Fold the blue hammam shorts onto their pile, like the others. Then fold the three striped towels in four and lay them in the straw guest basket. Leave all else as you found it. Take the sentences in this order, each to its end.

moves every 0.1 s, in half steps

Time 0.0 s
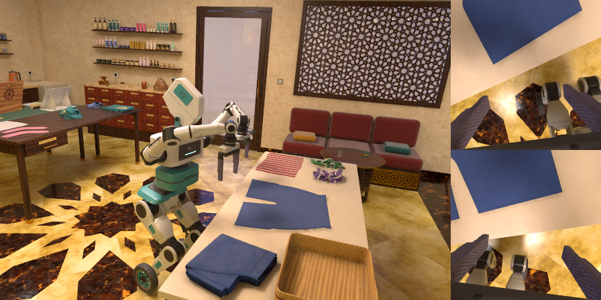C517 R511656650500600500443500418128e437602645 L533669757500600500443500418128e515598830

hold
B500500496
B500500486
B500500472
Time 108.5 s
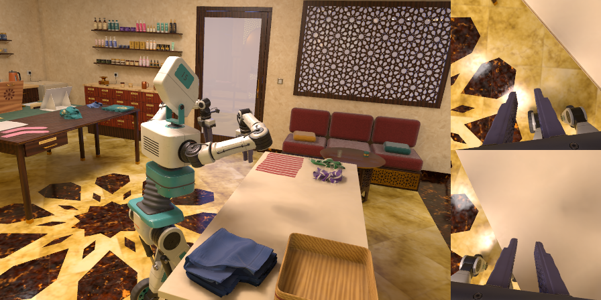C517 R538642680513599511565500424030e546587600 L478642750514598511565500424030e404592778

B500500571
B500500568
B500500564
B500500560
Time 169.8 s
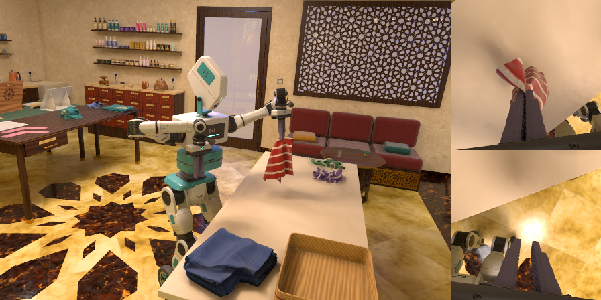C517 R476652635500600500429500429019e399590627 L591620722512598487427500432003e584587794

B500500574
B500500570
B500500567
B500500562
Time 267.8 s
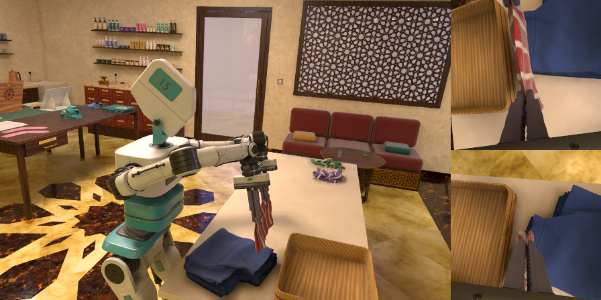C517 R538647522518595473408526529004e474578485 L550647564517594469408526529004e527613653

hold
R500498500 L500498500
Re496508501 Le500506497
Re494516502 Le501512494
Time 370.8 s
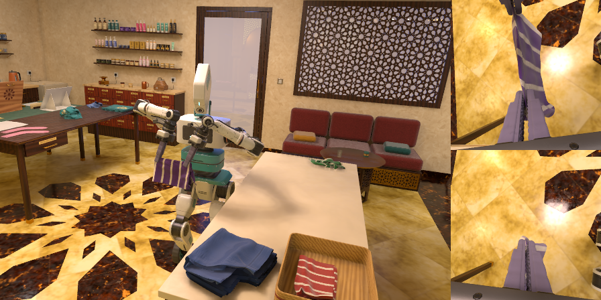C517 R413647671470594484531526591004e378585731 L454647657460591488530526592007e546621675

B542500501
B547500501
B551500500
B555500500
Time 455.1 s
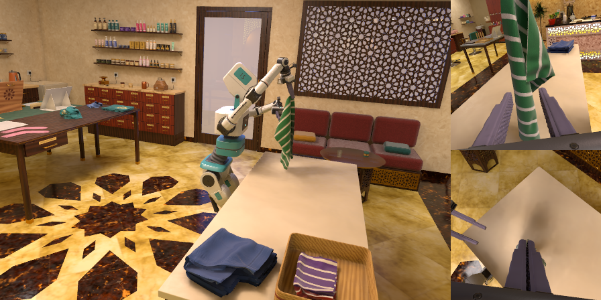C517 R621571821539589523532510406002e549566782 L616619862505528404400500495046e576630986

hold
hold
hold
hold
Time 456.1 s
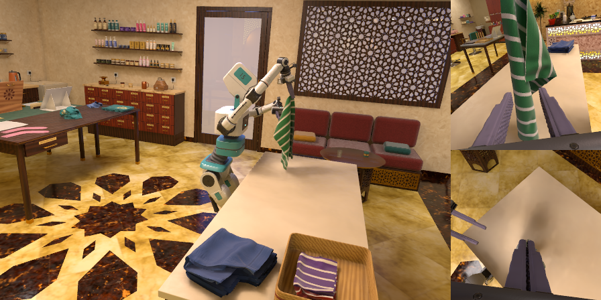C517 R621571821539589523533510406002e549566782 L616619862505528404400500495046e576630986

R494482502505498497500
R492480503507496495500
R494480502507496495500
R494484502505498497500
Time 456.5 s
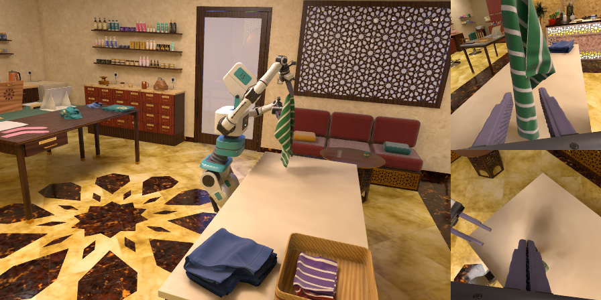C517 R619567821542587528535513407002e547565781 L616619862505528404400500495046e576630986

R496490501503500498500
hold
hold
hold
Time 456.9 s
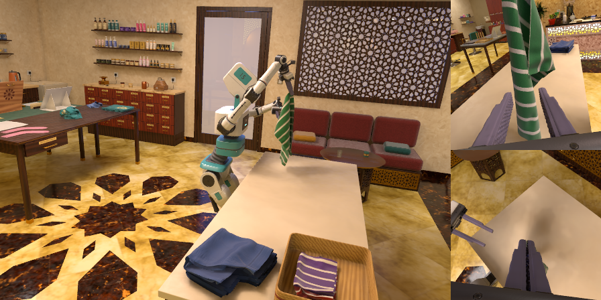C517 R619565821542586529535514407002e547565780 L616619862505528404400500495046e576630986

hold
hold
hold
hold
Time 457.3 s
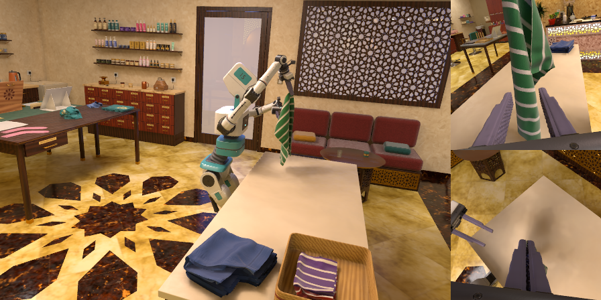C517 R619565821542586529535514407002e547565780 L616619862505528404400500495046e576630986

hold
hold
hold
hold
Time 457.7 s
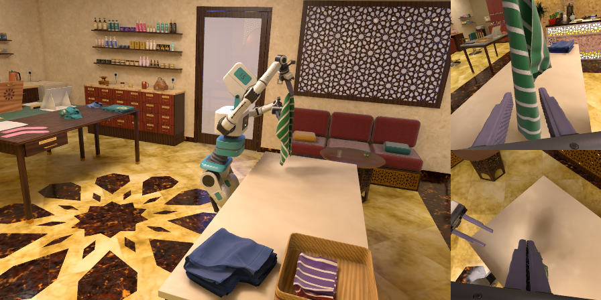C517 R619565821542586529535514407002e547565780 L616619862505528404400500495046e576630986

hold
hold
hold
hold
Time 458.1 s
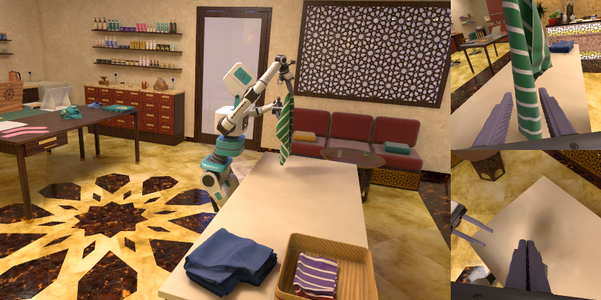C517 R619565821542586529535514407002e547565780 L616619862505528404400500495046e576630986

hold
hold
hold
hold
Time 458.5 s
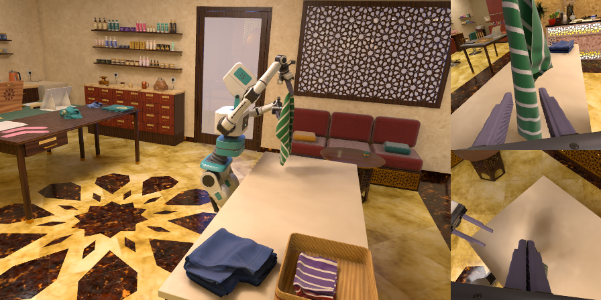C517 R619565821542586529535514407002e547565780 L616619862505528404400500495046e576630986

hold
hold
hold
hold
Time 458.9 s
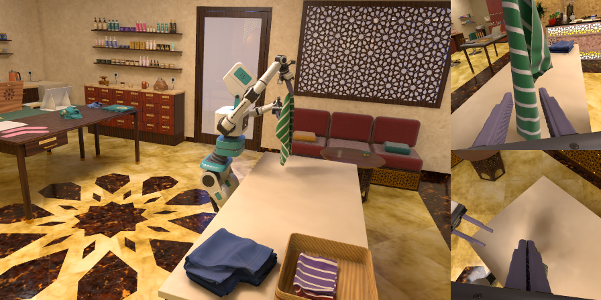C517 R619565821542586529535514407002e547565780 L616619862505528404400500495046e576630986

hold
hold
hold
hold
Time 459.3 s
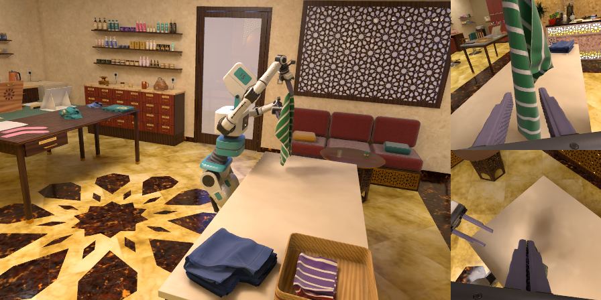C517 R619565821542586529535514407002e547565780 L616619862505528404400500495046e576630986

hold
hold
hold
L502494489497506500500
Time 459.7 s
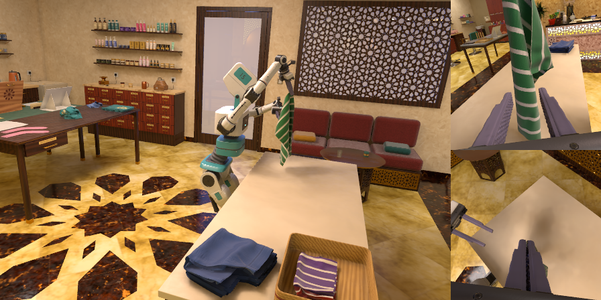C517 R619565821542586529535514407002e547565780 L616619862505528404400500495046e576630986

L505486479497512500500
L508480470498516501500
L508476463498518501500
L507476461497518500500
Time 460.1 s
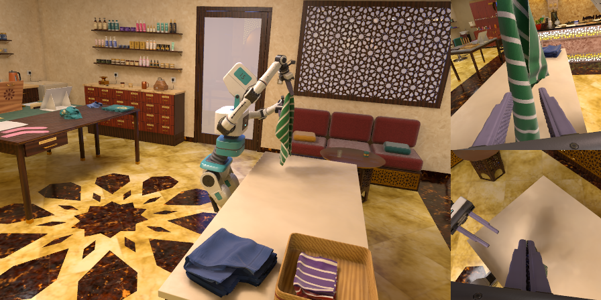C517 R619565821542586529535514407002e547565780 L617615855492526404400500508046e587634978

L508476463497518500500
L507480468497516500500
L504484475497512500500
L502490486498506501500
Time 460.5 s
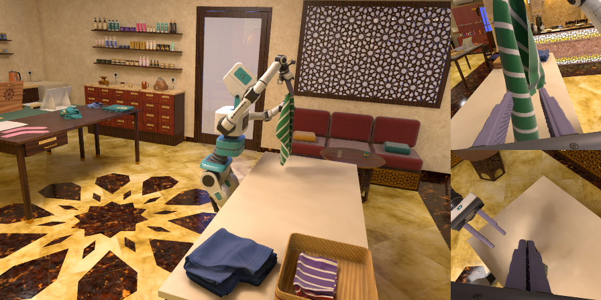C517 R619565821542586529535514407002e547565780 L618611849481524405402500519046e597635968

hold
hold
hold
hold
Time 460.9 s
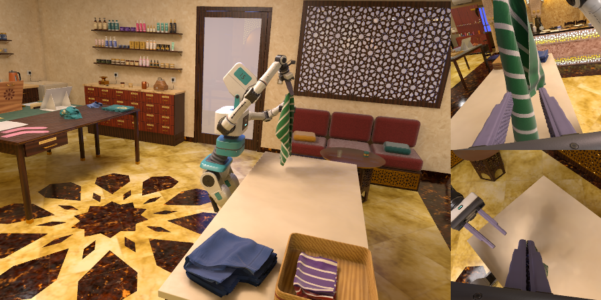C517 R619565821542586529535514407002e547565780 L618611849481524405402500520046e598635967

hold
hold
hold
hold
hold
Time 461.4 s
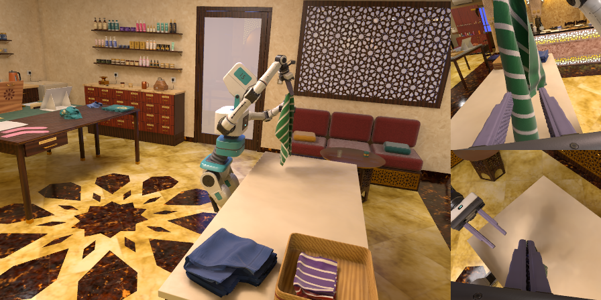C517 R619565821542586529535514407002e547565780 L618611849481524405402500519046e598635967

hold
hold
hold
hold
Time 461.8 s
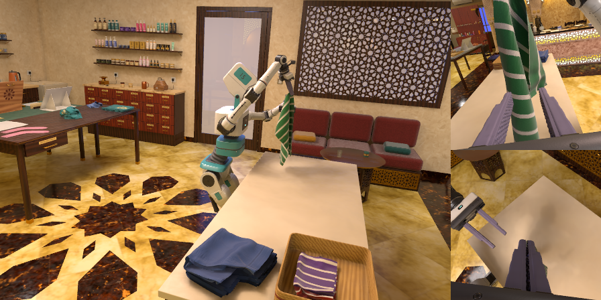C517 R619565821542586529535514407002e547565780 L618611849481524405402500519046e598635967

hold
L498494497500502500482
L493486493
L487474485
L482466478499502498500e512482486
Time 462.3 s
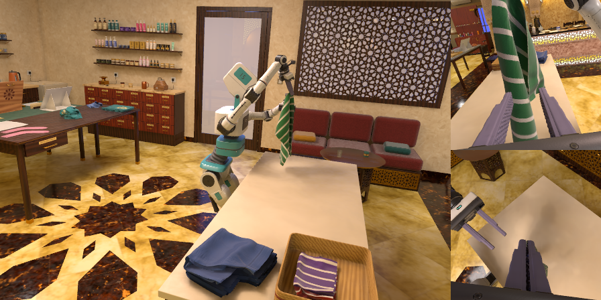C517 R619565821542586529535514407002e547565780 L617608847480524405402499520046e599634965

L480466472497502500500e515478482
L479468471498502501500
L480474468
L483478465498502501500
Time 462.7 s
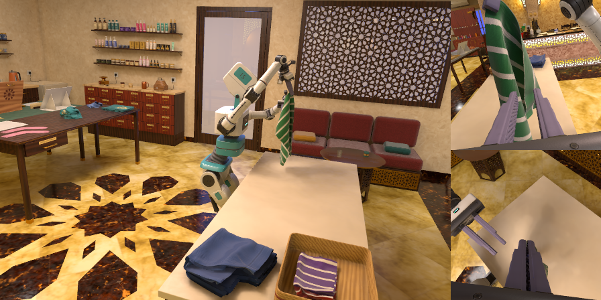C517 R619565821542586529535514407002e547565780 L613601842479523405402500522028e602629960

L483488463
L485496462497502500500
L487500460
L488502459500500500500
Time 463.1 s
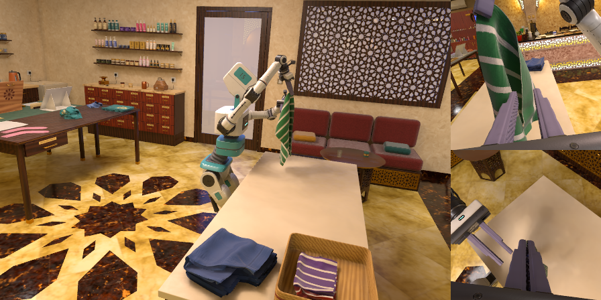C517 R619565821542586529535514407002e547565780 L609599833477522405403500523028e606628954

L488506459
L490510461e511492480
L494510470
L497508482
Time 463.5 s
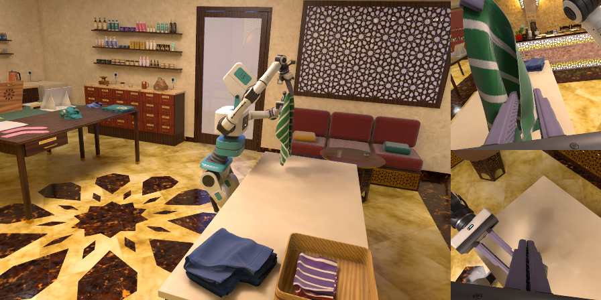C517 R619566821542586529535514407002e547565780 L607601824477523405403500523028e608627950

hold
L499502498
hold
hold
L500506500
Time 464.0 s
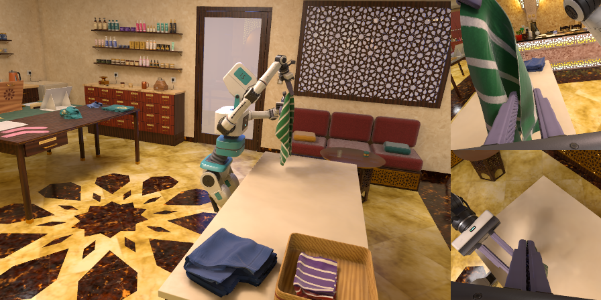C517 R619565821542586529535514407002e547565780 L606601823478522405403500523028e608627949

L502512499
L503522500
L504530499
L504534499
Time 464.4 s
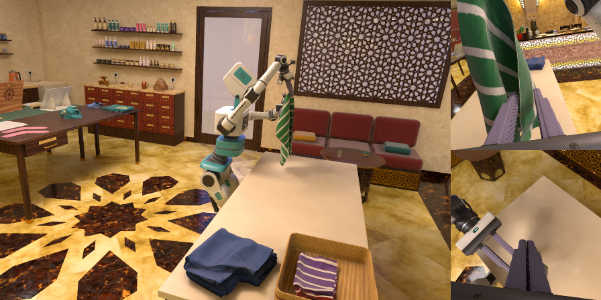C517 R619565821542586529535514407002e547565780 L607606823478522405403500523028e608630950

L502534499
L503536500
L503536500
L504536502e494512509
